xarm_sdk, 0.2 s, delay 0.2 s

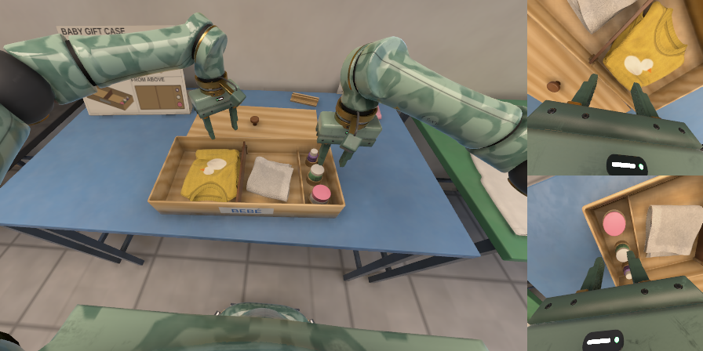R 481 -141 140, 0 0 -100, 3 100 0, 41. L 578 148 137, 0 0 -100, -61 79 0, 60. Base. Head 4 54. Camera 172 5 486, 59 4 -81, 7 -100 0
right.set_servo_cartesian([480.7, -141.2, 140.0, 179.8, -0.2, 178.2])
right.set_gripper_position(319)
left.set_servo_cartesian([577.9, 147.7, 137.1, -179.9, 0.2, -142.4])
left.set_gripper_position(466)
base.move(0.0, 0.0, 0.0)
head.move(4.0, 53.9)

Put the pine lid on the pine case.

right.set_servo_cartesian([466.8, -166.7, 140.8, 179.8, -0.4, 178.2])
left.set_servo_cartesian([586.9, 141.7, 133.7, -179.9, 0.1, -158.5])
head.move(3.8, 53.9)
